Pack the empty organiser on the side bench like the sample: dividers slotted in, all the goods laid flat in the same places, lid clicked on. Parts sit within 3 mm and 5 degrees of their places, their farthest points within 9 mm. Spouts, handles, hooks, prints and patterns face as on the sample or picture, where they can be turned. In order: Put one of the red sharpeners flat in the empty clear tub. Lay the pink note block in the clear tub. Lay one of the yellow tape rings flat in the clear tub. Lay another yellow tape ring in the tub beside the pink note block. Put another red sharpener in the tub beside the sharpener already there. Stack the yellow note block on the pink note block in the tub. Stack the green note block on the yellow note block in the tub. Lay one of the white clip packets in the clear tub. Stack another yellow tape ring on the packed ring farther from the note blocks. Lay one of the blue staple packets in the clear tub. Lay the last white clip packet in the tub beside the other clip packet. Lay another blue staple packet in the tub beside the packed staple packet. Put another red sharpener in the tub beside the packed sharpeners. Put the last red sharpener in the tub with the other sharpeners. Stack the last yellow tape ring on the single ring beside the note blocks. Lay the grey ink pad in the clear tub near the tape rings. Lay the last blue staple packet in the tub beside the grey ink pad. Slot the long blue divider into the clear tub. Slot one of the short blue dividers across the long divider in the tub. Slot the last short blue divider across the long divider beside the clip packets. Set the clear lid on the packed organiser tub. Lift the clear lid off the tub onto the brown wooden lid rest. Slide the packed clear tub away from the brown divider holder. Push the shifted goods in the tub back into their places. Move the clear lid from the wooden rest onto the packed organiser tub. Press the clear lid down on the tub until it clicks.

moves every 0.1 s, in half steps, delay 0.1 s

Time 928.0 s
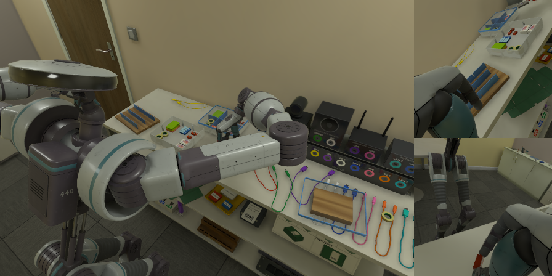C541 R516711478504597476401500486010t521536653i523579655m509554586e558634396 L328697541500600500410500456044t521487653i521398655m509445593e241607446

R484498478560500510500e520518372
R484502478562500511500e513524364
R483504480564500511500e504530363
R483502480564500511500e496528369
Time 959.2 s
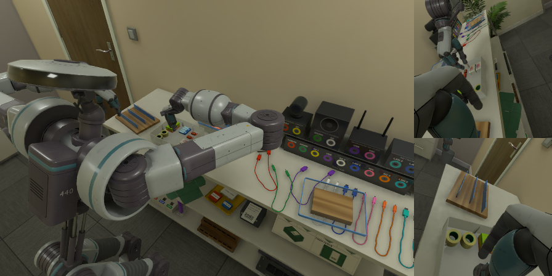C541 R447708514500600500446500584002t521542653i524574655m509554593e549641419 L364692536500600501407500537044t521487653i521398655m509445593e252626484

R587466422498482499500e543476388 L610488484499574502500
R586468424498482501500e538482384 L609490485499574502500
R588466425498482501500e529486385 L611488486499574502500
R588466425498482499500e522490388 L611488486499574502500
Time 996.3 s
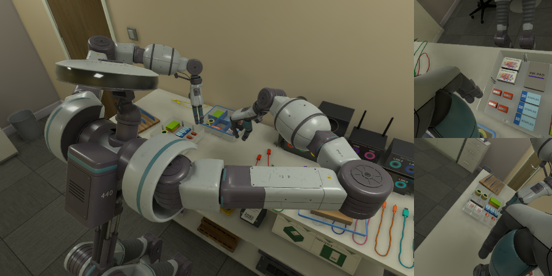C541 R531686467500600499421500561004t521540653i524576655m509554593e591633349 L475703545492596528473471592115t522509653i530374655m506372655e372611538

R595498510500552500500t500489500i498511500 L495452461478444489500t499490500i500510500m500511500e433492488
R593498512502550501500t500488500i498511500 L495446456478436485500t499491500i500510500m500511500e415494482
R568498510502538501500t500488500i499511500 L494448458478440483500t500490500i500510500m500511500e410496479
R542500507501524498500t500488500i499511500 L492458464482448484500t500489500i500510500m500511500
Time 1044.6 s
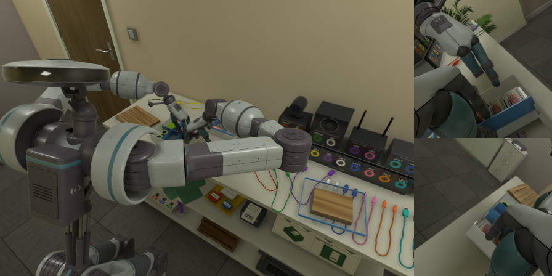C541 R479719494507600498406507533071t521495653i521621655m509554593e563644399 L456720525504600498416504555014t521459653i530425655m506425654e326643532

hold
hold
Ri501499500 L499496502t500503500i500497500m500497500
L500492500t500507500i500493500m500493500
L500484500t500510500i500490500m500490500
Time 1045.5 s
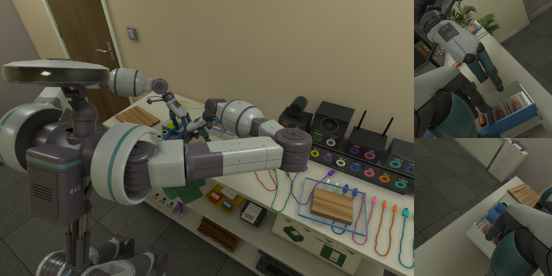C541 R479719494507600498406507533071t521495653i521621655m509554593e563644399 L456715524504600498414504551041t521473653i530411655m506411654e325640532

L500496500501450502500
Ri500499500 L498502499501444502500
L498500499500446500500
L498502499500450500500e489476496
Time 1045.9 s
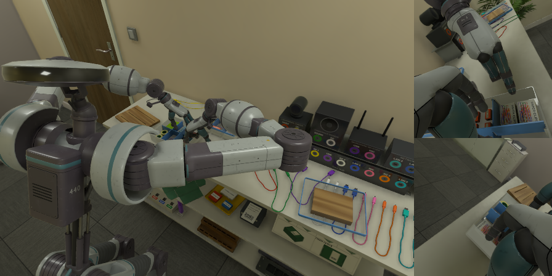C541 R479719494507600498406507533071t521495653i521621655m509554593e563644399 L456713524502600500402502518045t521475653i530410655m506409654e322629532

Ri501499500 L500502500501450502500e488520498
L500502500501444502500e482568499
L501500504502438501500e480600496
L498502506500430500500e495598496
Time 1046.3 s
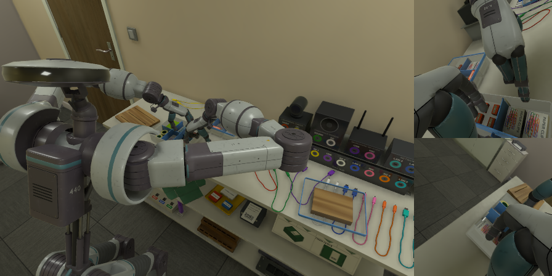C541 R479719494507600498406507533072t521495653i521621654m509554593e563644399 L456713524501600500402501479045t521475653i530410655m506409654e319632531

L499500504499422502500
L499502502501418502500
L501502502501420502500
L500506500501432502500e560520508
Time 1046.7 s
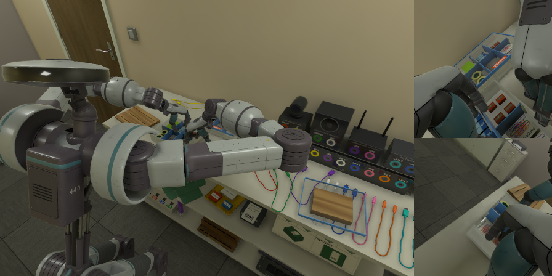C541 R479719494507600498406507533071t521495653i521621654m509554593e563644399 L455714525501600500430500429045t521475653i530410655m506409654e322647531

Ri501499501 L499508502501450504500
L499514502501470504500
L500518500
L498520499
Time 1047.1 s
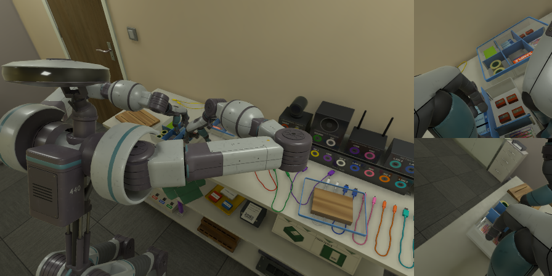C541 R479719494507600498406507533072t521495653i521621655m509554593e563644399 L455715525500600499455500410045t521475653i530410655m506409654e331651532

L498522499
L500524500
L500524500
L500522500e500506500
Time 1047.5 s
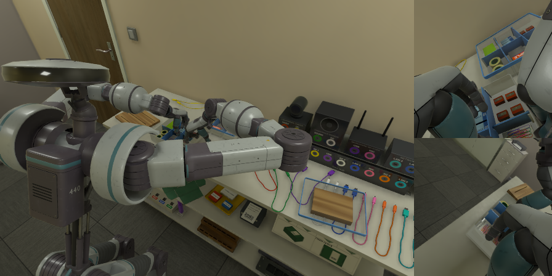C541 R479719494507600498406507533071t521495653i521621655m509554593e563644399 L455719525500600500456500410045t521475653i530410655m506409654e332653532

L498520499e500504500
L500516500i499499500
L500514500
hold
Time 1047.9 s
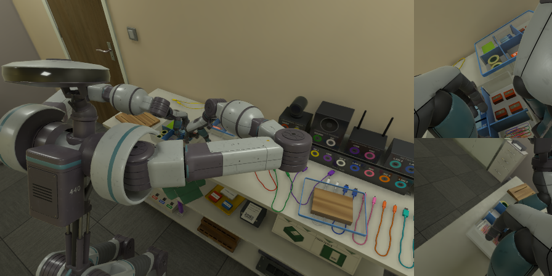C541 R479719494507600498406507533071t521495653i521621655m509554593e563644399 L455721525500600500456500410045t521475653i530410654m506409654e332654532

Ri500499500 L498512499
hold
Lt501500500
hold
R504494501 L498504499
R507472504498500499500 L500486500
R519446512501500502500t500503500i500496500e502476492 L500458500i501499500
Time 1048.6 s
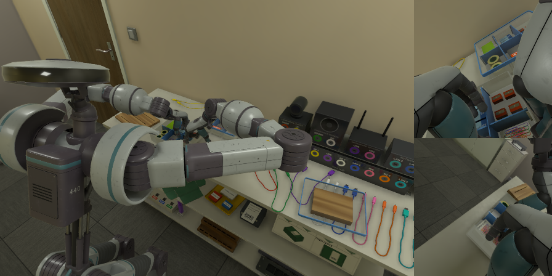C541 R479719494507600498406507533071t521495653i521621654m509554593e563644399 L455721525500600500455500410045t521475653i529409654m506409654e332655532

R538422520503500503500t500506500i500493500 L500426500500500500500i501500500e498456506
R552412527501500504500t500509500i500491500 L501406498t500497500i500503500m500503500e500446506
R559410533500500506500t500510500i500490500 L501398498500500500500t500495500i500505500m500505500e503444505
R560418535500500506500t500510500i500489500 L500406500t500496500m500504500e503448503
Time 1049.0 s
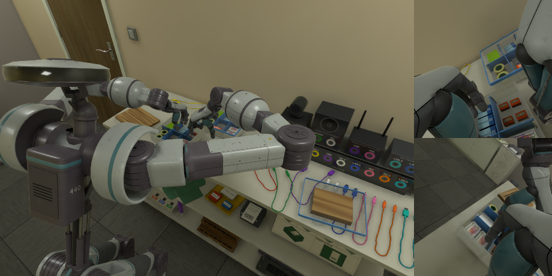C541 R486704498504600499406505533062t521501654i521613655m509554593e564638396 L455707525500600500456500410044t522474653i530409655m506410654e332647533

R553432531501500504500t500510500i500489500 L502418501t500495500m500501500e499454504
R539448523501500504500t500510500i500489500 L500440500t500501500m500501500e504464501
R523466513t500509500i500489500 L500460500500500500500t500498500i500502500m500502500
R513482506t500509500i501489500 L500478500t500501500i500501500m500501500
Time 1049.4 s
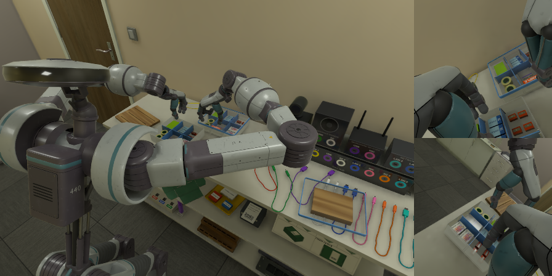C541 R497689504500600500406500533043t521513654i521600655m509554593e564635396 L455689524500600500455500410035t522469653i530413654m506413654e332637533

Rt500509500i500494500
R501500502t500509500i501495500 Li500499500m500499500
Rt500499500i500498500
R500500500t500501499i501494499m500500498 L500500500
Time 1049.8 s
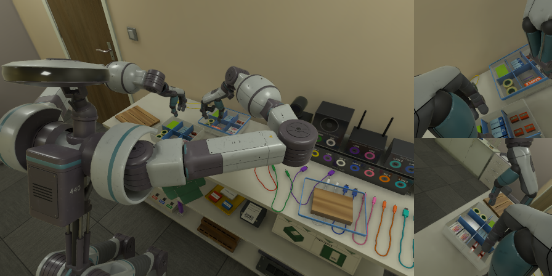C541 R498686505500600500406500533028t521524654i522590655m509554593e564634396 L455686524500600500455500410035t522470653i530414654m506414654e332636533

Rt500501500i500498500m500500501 B501499497
Rt500505500i500498500m500500501 B502500489
Rt500505500 B503500477
Rt500502500i500498500m500501500 B505500465
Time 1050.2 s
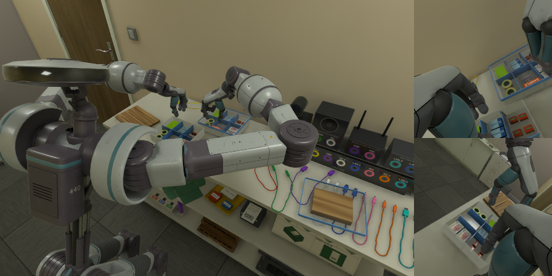C541 R500686504500600500406500534024t521526653i522587655m509554593e564634394 L457686524501600500454500411036t522470653i530414654m506414654e334636535

Rt500503499i500496499m500500497 B506500455
Rt500501500i500499500m499500500 B508501445
Rt500501500i500501500m500500501 B509501437
B510501430
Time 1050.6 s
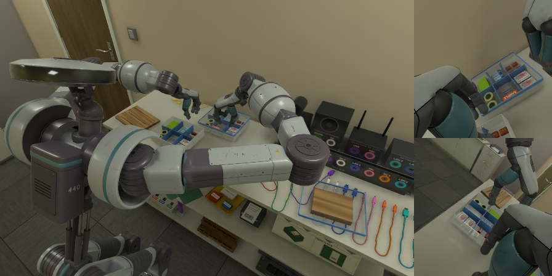C541 R516686491500600500411500546019t522529653i523584654m509554591e565634374 L476686516500600500443500418036t522470653i530414654m506414654e356636543

B511501425
B511500422
B511500421
B511500422
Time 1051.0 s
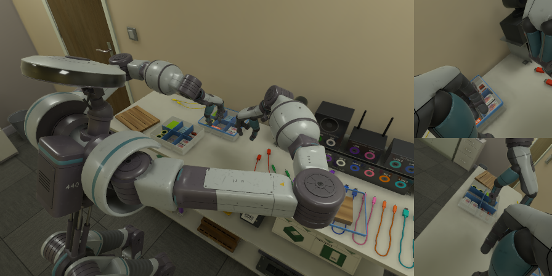C541 R539686465500600500423500564020t522529653i523586654m509554593e562634340 L506686498500600500427500432036t522470653i530414654m506414654e394636550

B511501425
B510501430
B509501436
B508500444
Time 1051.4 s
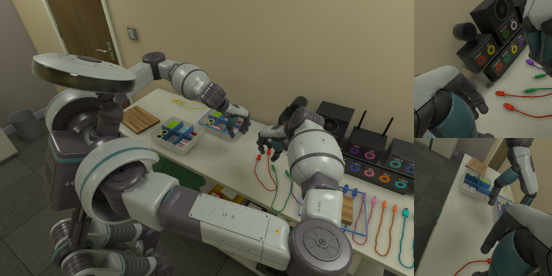C541 R557686433500600500440500580020t522529653i523586654m509554593e550634306 L532686473500600500413500450036t522470653i530414654m506414654e434635549

B507500454
B505500464
B503501475
B502500488
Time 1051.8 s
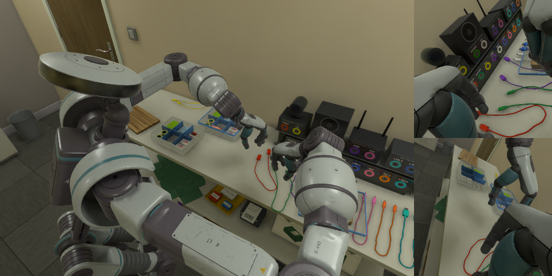C541 R564686411500600500452500588020t522529653i523586654m509554593e539634287 L545686454500600500407500463036t522470653i530414654m506414654e459635544

hold
hold
hold
hold
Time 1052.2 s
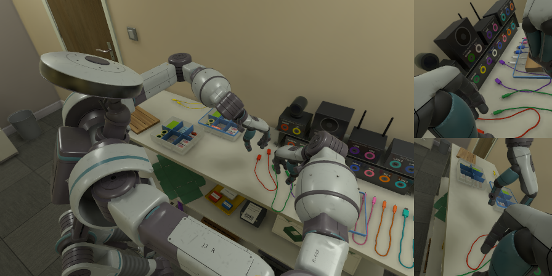C541 R564686408500600500454500589020t522529653i523586654m509554593e537634284 L546686452500600500406500465036t522470653i530414654m506414654e463635543

R501500498t500499500i500501500 L502500499
R509504492500504500500t500496500i499505500 L511506499
R522510482500508500500t500492500i499508500 L522512496498498499500
R544520465500516500500t500490500i499510500 L544524493496494499500
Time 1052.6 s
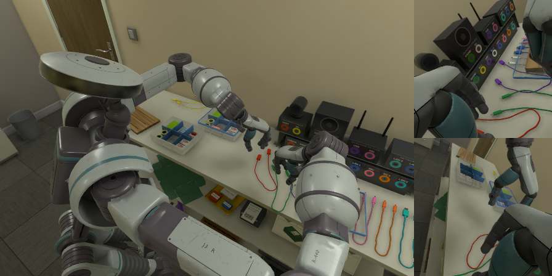C541 R565686407500600500455500589022t521528653i522587655m509554593e537634284 L547687452500600500406500465036t522470653i530414654m506414654e463636542

R564528449500524500500t500489500i499511500 L568534490496492499500
R584534438500532500500t500490500i500509500e476506468 L590546486494492498500e543528463
R596538433500536500500i500506500e479504473 L603552484493490496500e547530456
R602540439501536502500e488506486 L610554484493490496500e552536447
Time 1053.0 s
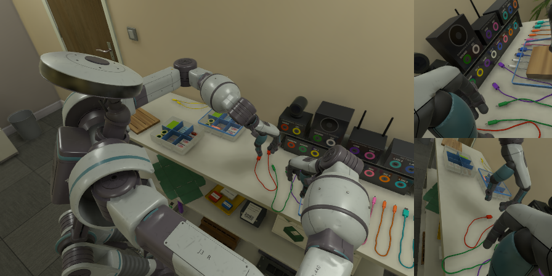C541 R578692398499600500470500596040t521516653i521600655m509554593e533636278 L561694450501600496408499461036t522470653i530414654m506414654e470641537

R606540449501536502500 L610556484493488496500e551538444
R610540461499536504500 L610558484494488494500e550540440
R612538470499534504500 L607556485494490494500e545538441
R615536479501534504500 L600554487494490494500e541536441
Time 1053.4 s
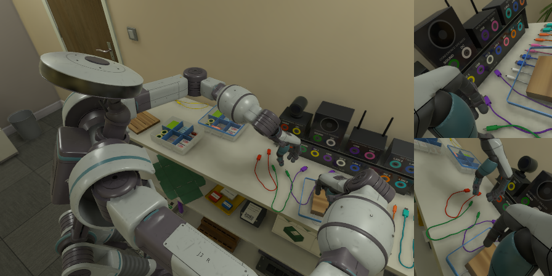C541 R600700386496600501497499600045t521513653i521603655m509554593e532638278 L584706446503600492412499453036t522470653i530414654m506414654e481648524

R619538486501534504500 L590552488494492494500e536534444
R623538496502534507500 L566544489e526526456
R623536502502532507500 L544534495499498496500
R615538506503530505500 L521518498
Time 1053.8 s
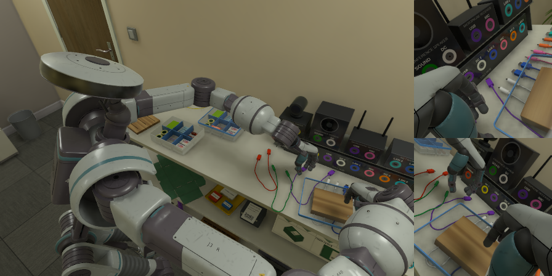C541 R626708383490599503522499598045t521513653i521603655m509554593e540641289 L603716443505599488414498449036t522470653i530414654m506414654e489655512

R603540505501524502500 L506506500
R577536501500516500500e531518570
R549532498501508498500
R523518499501504498500
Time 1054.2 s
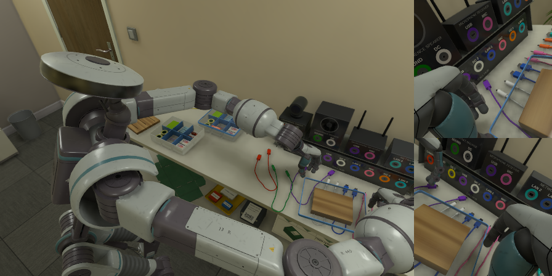C541 R647716383486599507539499592045t521513653i521603655m509554593e548647306 L605719443506599488414499449036t522470653i530414654m506414654e490656510

R508506500
hold
hold
hold
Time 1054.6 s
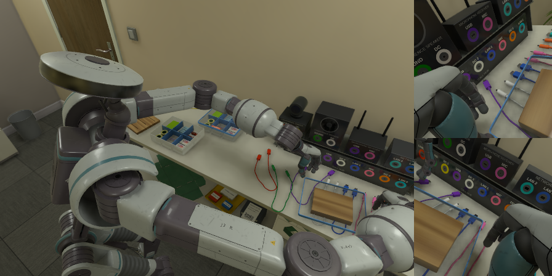C541 R651719383487599508540498592045t521513653i521603655m509554593e550648309 L605719443507599488414500449036t522470653i530414654m506414654e490656510

hold
R499500502
L499500502
R499500502
hold
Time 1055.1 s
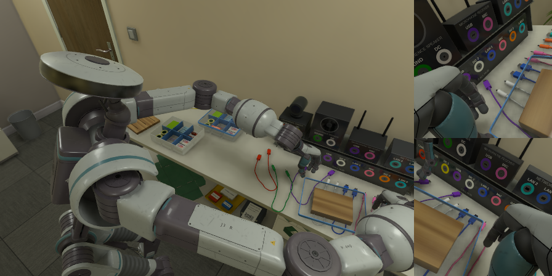C541 R651719383487599507540498592045t521513653i521603655m509554593e550648309 L605719443507599488414500449036t522470653i530414654m506414654e490656510

hold
hold
R500508500 L500508500
R500518500 L500516500500498500500
R500528500 L500526500
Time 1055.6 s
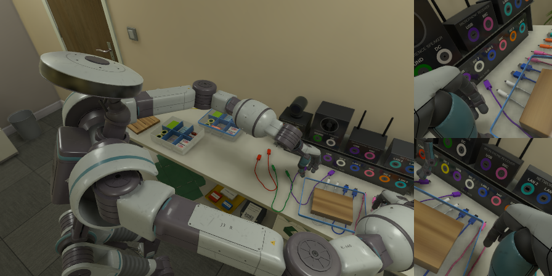C541 R651719383487599507540498592045t521513653i521603655m509554593e550648309 L605719443507599488414500449036t522470653i530414654m506414654e490657510

R500530500500498500500 L500532500
R500532500 L498534499
R499532502 L501530498
R497522503 L501520496e501506496
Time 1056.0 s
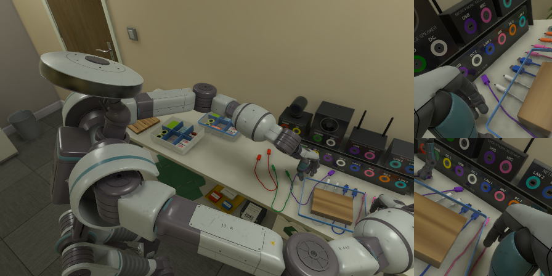C541 R650725383487599507539498592045t521513653i521603655m509554593e550652311 L605726443506599488415499448036t522470653i530414654m506414654e490661510

R495510503 L502512492e504500495
R491504501 L502504492501500498500
R491502503 L503502490
R491500503e499490491 L503500490
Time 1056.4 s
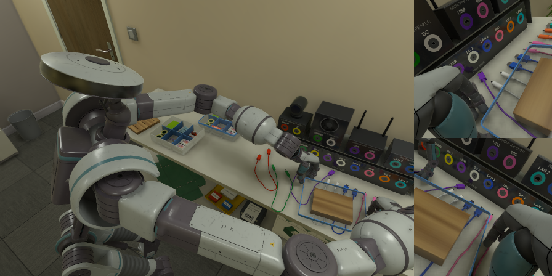C541 R649729384487599507539498592045t521513653i521603655m509554593e549653310 L606729442507599488415500448036t522470653i530414654m506414654e490662508

R493500504 L502500492
L504500495
R497500503
R497500503t502501500 L501500496
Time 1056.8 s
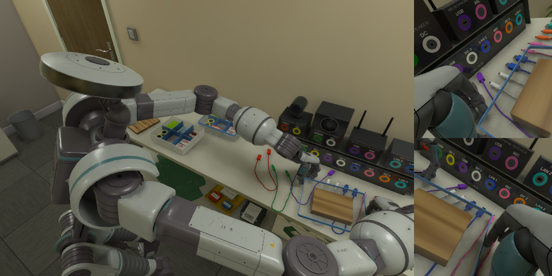C541 R648729384487599507539499592046t520512653i521602655m509554593e549652309 L606729441507599489415500448037t519471653i530414654m506414654e491662507

R497500503500500500500i501501500 Lt504499500
Rt503501500i501502500 Lt505498500
Rt503502500 Li500501500
R499498504 L501500496t506498500
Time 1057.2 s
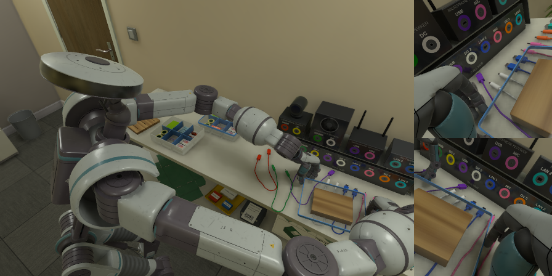C541 R648729384488599507540499592046t520512653i521602654m509554593e549652309 L606729441507599489414500448037t519471653i530414654m506414654e491662507

R496494505t504502500 L502494494
R494484505 L502484494t507497501
R494466505t504502501 L499466496
R491450508 L497450497t508496500e502472507
